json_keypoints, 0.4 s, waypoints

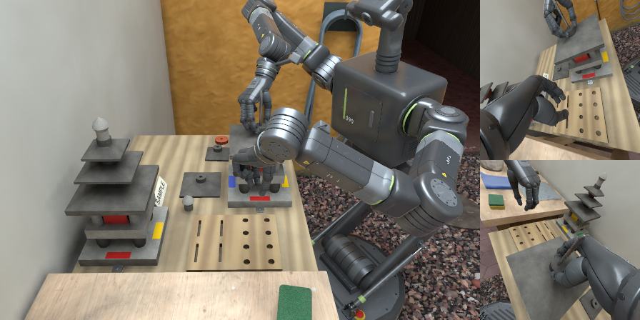R 407 -70 211, -5 29 -95, 98 18 1, 27, tips 15 25 124, 24 67 126, 7 68 126, -10 43 56, -22 42 51. L 535 149 197, 0 0 -100, -1 100 0, 20, tips 15 -29 125, 23 -64 125, 7 -64 125, -10 -40 66, -21 -39 59. Base. Camera 857 695 700, -37 -74 -56, -89 45 0
{"right": {"points": [412.5, -105.3, 326.0, 383.8, -74.4, 211.3, 430.0, -65.9, 211.6], "thumb": [14.9, 25.4, 124.2], "index": [24.4, 66.7, 125.6], "middle": [6.6, 68.0, 125.5], "ring": [-10.0, 43.0, 55.5], "little": [-21.8, 41.9, 50.5]}, "left": {"points": [535.0, 149.4, 316.8, 534.9, 169.0, 196.7, 535.5, 129.0, 196.8], "thumb": [14.6, -29.0, 124.9], "index": [23.4, -64.0, 125.5], "middle": [6.7, -64.0, 125.3], "ring": [-10.3, -40.4, 66.2], "little": [-21.1, -39.1, 59.3]}, "base": [0.0, 0.0, 0.000]}

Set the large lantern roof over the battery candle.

{"right": {"points": [412.4, -105.9, 319.8, 390.8, -73.5, 205.1, 422.5, -67.6, 205.4], "thumb": [21.2, 68.6, 103.1], "index": [20.5, 42.3, 116.0], "middle": [5.2, 45.9, 115.4], "ring": [-10.3, 42.5, 55.7], "little": [-21.4, 41.9, 50.5]}, "left": {"points": [535.2, 149.1, 316.6, 535.0, 169.0, 196.6, 535.6, 128.7, 196.7], "thumb": [14.7, -28.7, 124.0], "index": [23.3, -64.2, 125.5], "middle": [6.7, -63.8, 125.9], "ring": [-10.3, -40.4, 66.3], "little": [-21.5, -39.1, 58.7]}}
